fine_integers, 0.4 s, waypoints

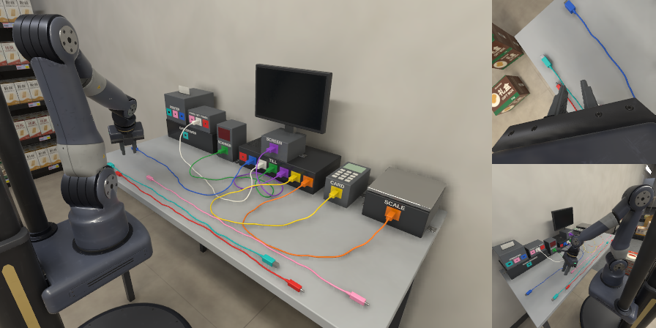R 295 245 99, 17 43 -89, 93 -37 0, 28. Base. Camera -183 -790 551, 66 61 -44, 67 -74 0
29508,24464,9868,-23312,-15777,-5680,2778,0,0,0

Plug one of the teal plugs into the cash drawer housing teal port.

26643,34207,6007,-19570,-19404,-4844,2778,-1,0,0
